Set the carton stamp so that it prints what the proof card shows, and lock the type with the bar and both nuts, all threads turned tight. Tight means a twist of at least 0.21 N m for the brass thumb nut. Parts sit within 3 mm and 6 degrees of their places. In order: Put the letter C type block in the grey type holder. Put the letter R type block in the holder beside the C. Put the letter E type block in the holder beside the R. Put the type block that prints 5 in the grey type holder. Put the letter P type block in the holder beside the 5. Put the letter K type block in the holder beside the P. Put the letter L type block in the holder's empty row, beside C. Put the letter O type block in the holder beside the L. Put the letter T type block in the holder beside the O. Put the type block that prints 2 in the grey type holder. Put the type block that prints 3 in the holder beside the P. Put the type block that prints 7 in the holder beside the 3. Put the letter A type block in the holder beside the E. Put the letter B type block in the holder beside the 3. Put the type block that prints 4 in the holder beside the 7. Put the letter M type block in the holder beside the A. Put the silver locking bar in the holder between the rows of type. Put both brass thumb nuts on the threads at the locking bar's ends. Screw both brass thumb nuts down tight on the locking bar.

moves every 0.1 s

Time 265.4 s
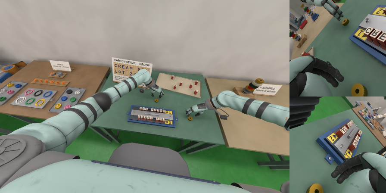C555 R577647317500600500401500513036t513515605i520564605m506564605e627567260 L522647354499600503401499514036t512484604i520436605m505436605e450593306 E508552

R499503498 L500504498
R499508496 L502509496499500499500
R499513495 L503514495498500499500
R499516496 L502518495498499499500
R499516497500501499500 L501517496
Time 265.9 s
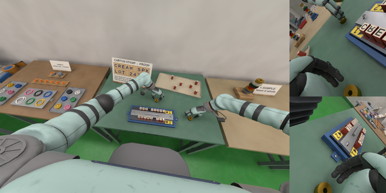C555 R577653316500600500401500513036t513515605i520564605m506564605e626571259 L523653353500600500401500513036t512484604i520436605m505436605e454595304 E508552

R498513498 L501513498
R498507498 L500507499
hold
hold
Lt501501500
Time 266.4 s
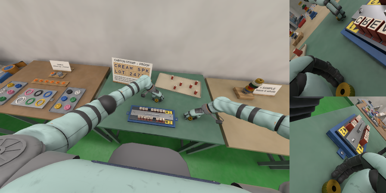C555 R577657315501600500401501514036t513515605i520564605m506564605e625573260 L524657352500600500401500513036t512485604i520436605m505436605e456595303 E508552

hold
hold
R499498500
Lt501501501
R499498500 Li501500501
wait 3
Rt500506500i500494500m500495500 Lt500494500i500507500m500504501
hold
Rt500505500i500494500m500495500 Li499508499m500505500
